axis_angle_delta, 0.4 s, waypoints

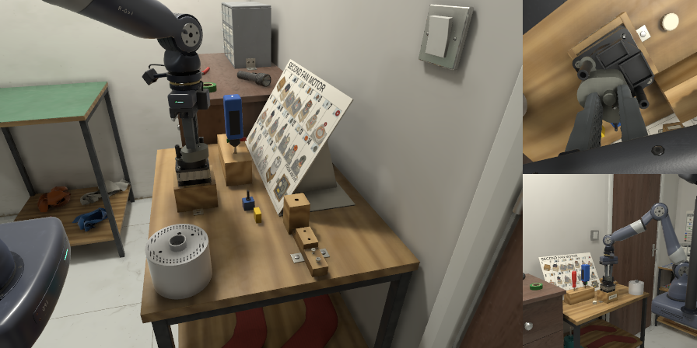R 440 239 163, 0 0 -100, 28 96 0, 18. Base. Camera 435 -463 468, 20 85 -50, 97 -23 -1

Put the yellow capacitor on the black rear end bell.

position: 0.0 0.0 1.5; rotation: -0.10 -0.06 -0.99 0.3
base: 0.0 0.0 0.0
